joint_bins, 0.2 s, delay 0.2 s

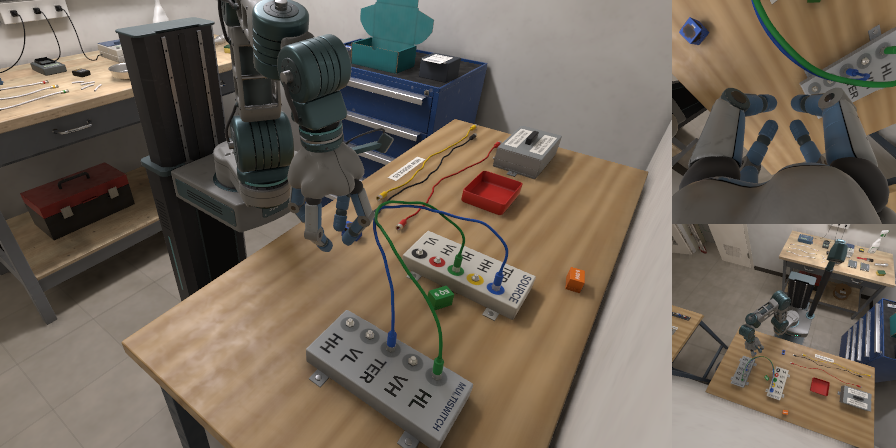R joints 24 8 -8 115 -20 72 62, 479 -173 172, 7 9 -99, 25 -96 -7, 33, tips 0 -26 158, 26 0 157, 0 25 157, -26 0 157. Torso joints 583. Base. Camera 815 -607 583, -49 65 -58, 79 62 2

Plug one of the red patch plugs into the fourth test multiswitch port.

99 76 129 133 224 134 83 52 128 128 128 128 128 128 128 128 128 128 128 128 128 128 128 128
